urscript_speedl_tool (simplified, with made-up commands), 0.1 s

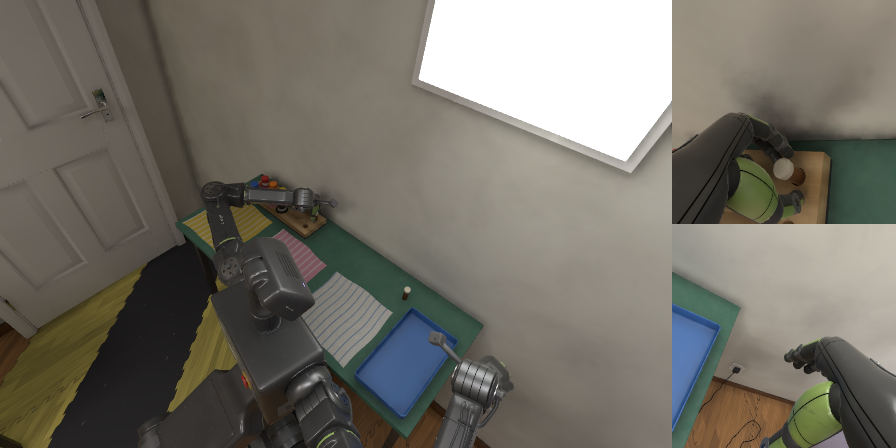R 345 821 307, 0 100 0, 83 0 56, 96, tips 15 -12 123, 21 106 124, 4 106 125, -13 107 122, -28 104 102. L -35 1025 1030, 3 100 5, -13 5 -99, 36, tips 15 -21 124, 23 -73 126, 6 -72 125, -10 -40 62, -22 -39 57. Base. Camera 1076, 3 72 69, 100 -5 0

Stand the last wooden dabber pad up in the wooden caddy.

right: speedl(in_tool([0.000, 0.000, 0.000, 0.00, 0.00, 0.00]), a=5)
right: rq_move(0)
right: set_thumb([0.000, 0.000, 0.000])
right: set_index([0.000, 0.000, 0.000])
right: set_middle([0.000, 0.000, 0.000])
right: set_ring([0.000, 0.000, 0.000])
right: set_little([0.000, 0.000, 0.000])
left: speedl(in_tool([0.000, 0.000, 0.000, 0.00, 0.00, 0.00]), a=5)
left: rq_move(161)
left: set_thumb([0.000, 0.000, 0.000])
left: set_index([0.000, 0.000, 0.000])
left: set_middle([0.000, 0.000, 0.000])
left: set_ring([0.001, -0.012, 0.011])
left: set_little([0.000, 0.000, 0.000])
set_base([0.000, 0.000, 0.00])
